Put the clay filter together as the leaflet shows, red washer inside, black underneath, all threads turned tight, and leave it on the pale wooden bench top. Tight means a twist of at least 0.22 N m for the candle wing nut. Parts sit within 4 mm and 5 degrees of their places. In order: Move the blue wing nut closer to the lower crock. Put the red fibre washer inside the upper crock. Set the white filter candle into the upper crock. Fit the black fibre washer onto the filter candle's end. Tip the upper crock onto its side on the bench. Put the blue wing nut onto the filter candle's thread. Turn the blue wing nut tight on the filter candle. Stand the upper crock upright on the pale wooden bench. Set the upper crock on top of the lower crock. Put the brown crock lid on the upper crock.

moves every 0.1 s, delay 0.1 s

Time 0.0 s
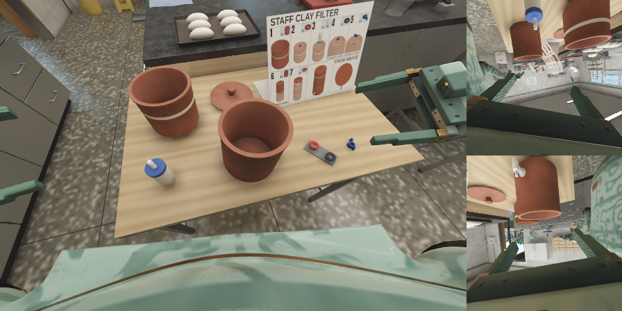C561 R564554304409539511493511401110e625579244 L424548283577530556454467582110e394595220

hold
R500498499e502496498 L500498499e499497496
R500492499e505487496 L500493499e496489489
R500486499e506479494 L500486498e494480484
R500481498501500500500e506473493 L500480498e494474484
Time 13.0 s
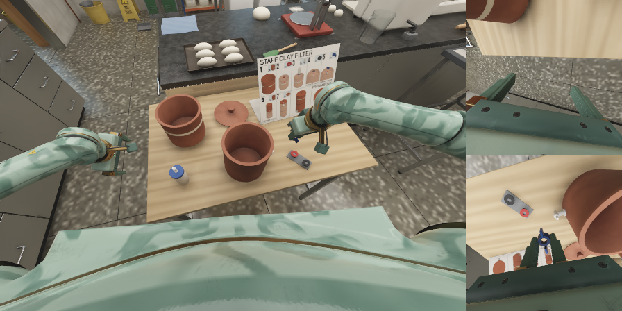C561 R555613333495596528403501477023e623557283 L399627322482591538491537408110e368559244

R451484487503493499500
R451486486502493499500
R451488485502493498500
R451490484501493498500
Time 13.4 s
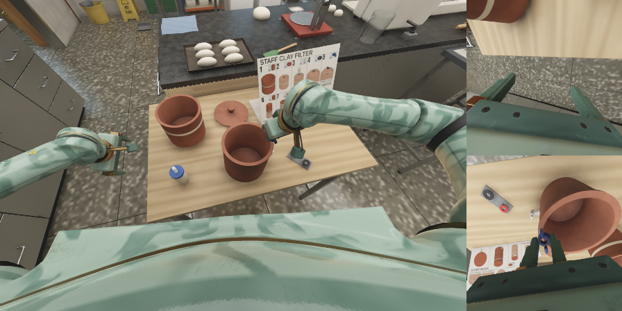C561 R534606327494595531406505466023e610559296 L399627322482591538491537408110e368559244

R450493483501492498500
R451497481500491498500
R451500480500491498500
R452504479499491497500
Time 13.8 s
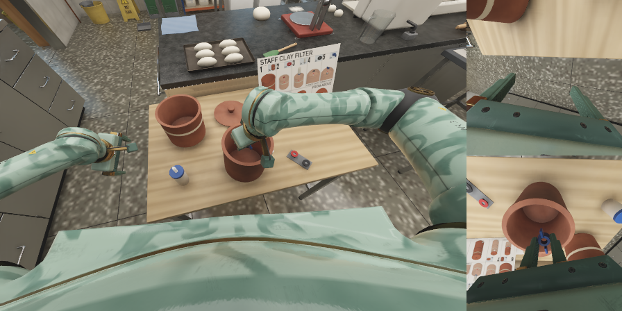C561 R512604320494595531411509455023e589558309 L399627322482591538491537408110e368559244

R454509478498490497500
R457517477497489497500
R461524476495489496500e457520495
R466531476494488496500
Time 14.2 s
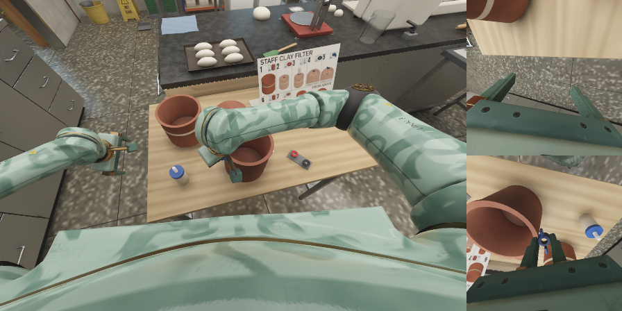C561 R492610311495596526420512441023e566560313 L399627322482591538491537408110e368559244

R472538478493487497500
R480543480492487497500
R487547482492487497500
R493551485491488497500
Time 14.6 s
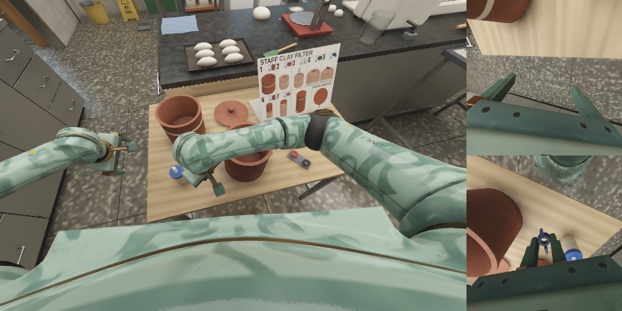C561 R480628302498599514433509426023e552572307 L399627322482591538491537408110e368559244

R497552488491489498500e497530477
R499552492492490499500e498528477
R501549496495493499500
R502535498497497500500
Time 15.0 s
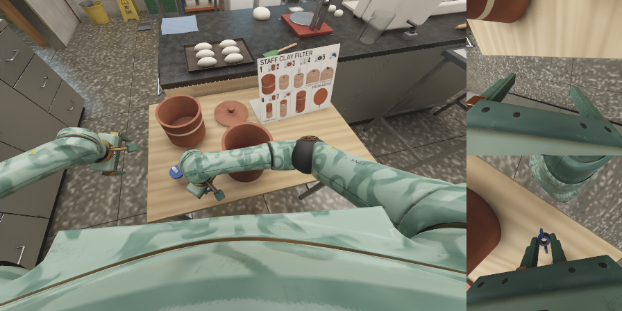C561 R478653297501600501447501415023e548586296 L399627322482591538491537408110e368559244

R501518499499499501500
R502509500
R501506500
R501504501
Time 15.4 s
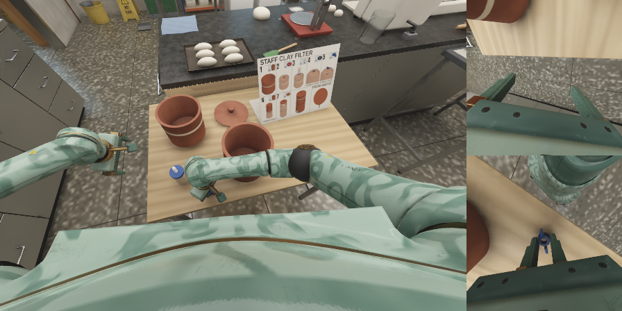C561 R478659297500600500448500415023e548588294 L399627322482591538491537408110e368559244

R500502500500500500524
hold
hold
hold
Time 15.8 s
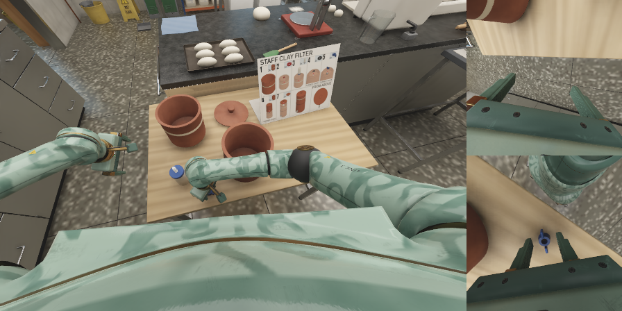C561 R478659297500600500448500415047e548589294 L399627322482591538491537408110e368559244

R501500500
hold
hold
hold
R500477500502502500500
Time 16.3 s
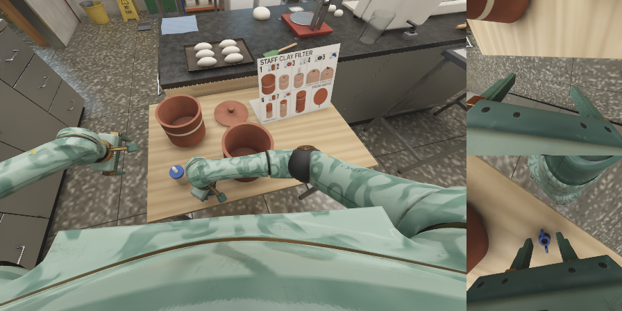C561 R479660297500600500448500415047e548589294 L399627322482591538491537408110e368559244

R501455502504504501503
R503448505506506503500
R504448508508509504500
R507448511509510504500
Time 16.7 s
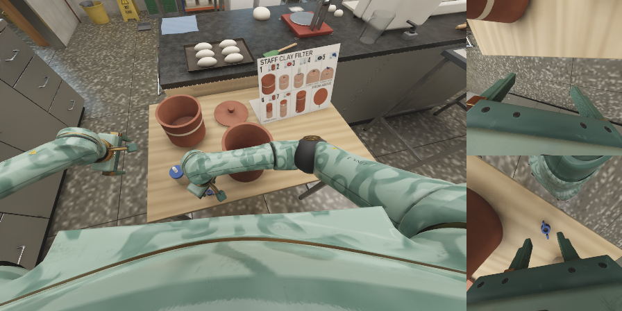C561 R479644298498600505443503418050e551583299 L399627322482591538491537408110e368559244

R509450513508510504500
R512451516508510504500
R515452518508510504503
R518453520507510505500e518471515
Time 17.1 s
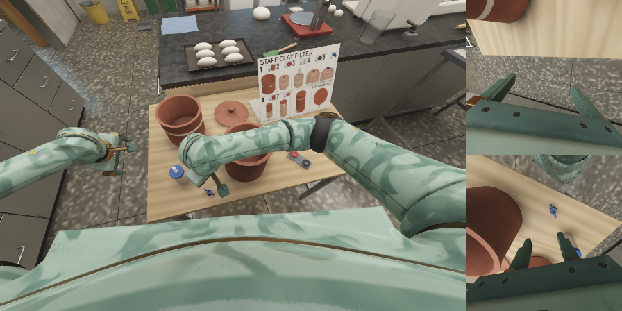C561 R483622303493598519431509428050e556572308 L399628322482591538491537408110e368559244

R520455521507510505500e522471513
R523457523507510505500e525471511
R526460525506511506500
R530464527505512506500
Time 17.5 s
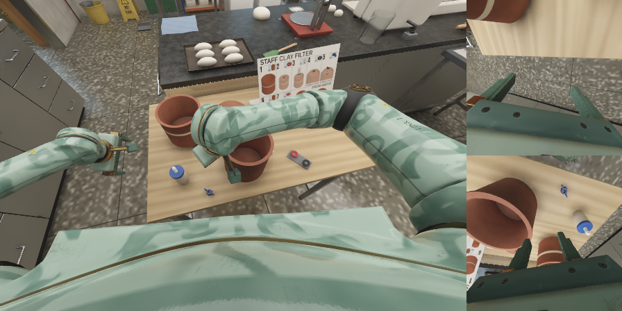C561 R491602312489594531420510440053e566559314 L399627322482591538491537408110e368559244

R534469528504512506500
R537476528503512506500
R541483528502513505500
R544493527500513505500e544503482
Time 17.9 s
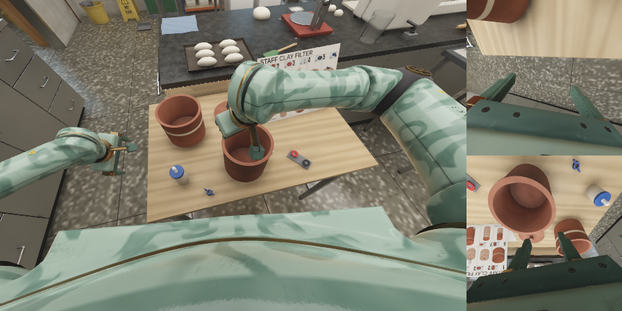C561 R508587325486590540409504459053e588550311 L399627322482591538491537408110e368559244

R545502525499513505500e542508478
R545513521498513504500e538512475
R543521518496513503500
R542527514495513502500
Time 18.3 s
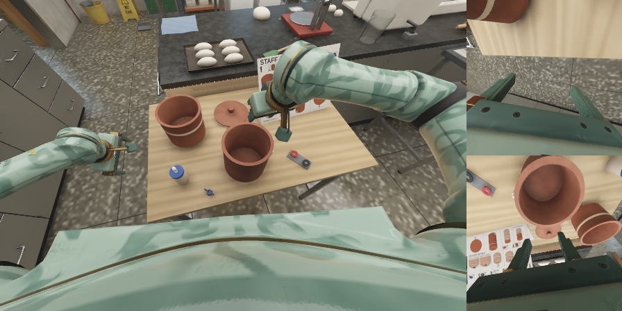C561 R525589334487590541403497475053e602554303 L399627322482591538491537408110e368559244

R540532511494512501500
R537536508494511500500
R535539506494511500500
R533541503494511499500
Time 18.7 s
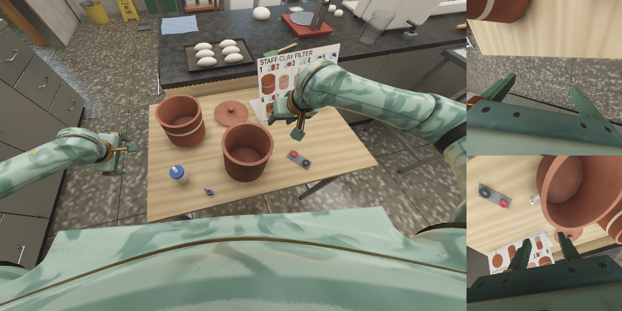C561 R543603340492593535400493494053e613559293 L399627322482591538491537408110e368559244

R532542501493510499500
R530543500493510499500
R529543499494511498500
R528544498494510498500
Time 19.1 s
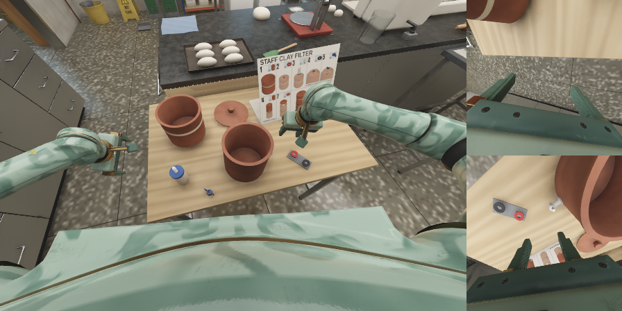C561 R558622341498597525401495511053e617563286 L399627322482591538491537408110e368559244

R527544497493510498500
R527545496495508498500
R524541496497505499500
R514524497
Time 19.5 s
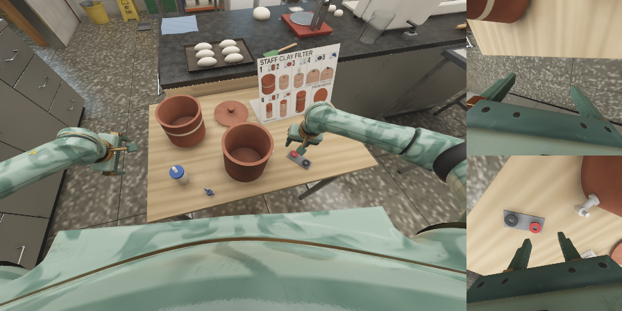C561 R570642340503599516403499526053e617568282 L399627322482591538491537408110e368559244

R505507498
R501500499500500499500
hold
hold
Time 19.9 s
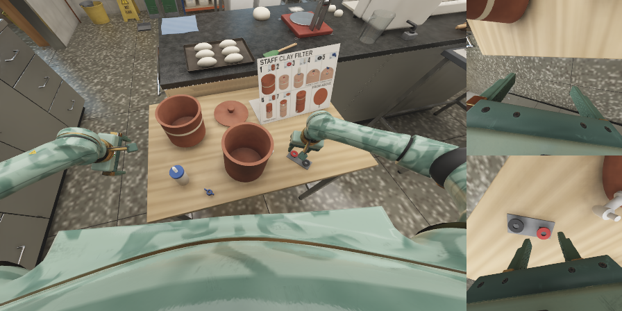C561 R574648339504599515404500527053e617570281 L399627322482591538491537408110e368559244

hold
R501507503
R503516505501501501500
R503520504
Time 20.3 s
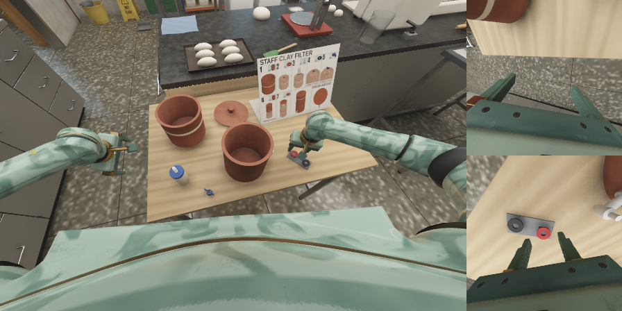C561 R574651340504599515404500528053e616572281 L399627322482591538491537408110e368559245

R501519503
R501512502
R500505501
hold
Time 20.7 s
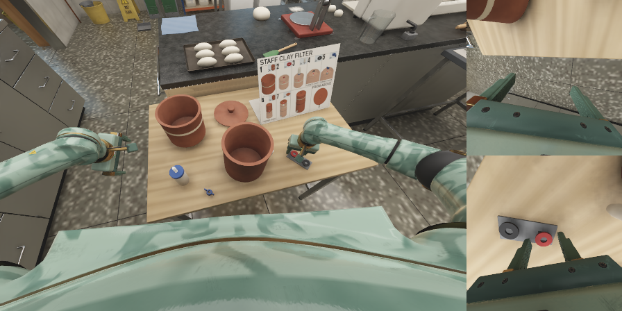C561 R575657341504599515404499528053e614574281 L399627322482591538491537408110e368559244

hold
R501500500500500500460
R500500500500500500460
R500500500500500500460
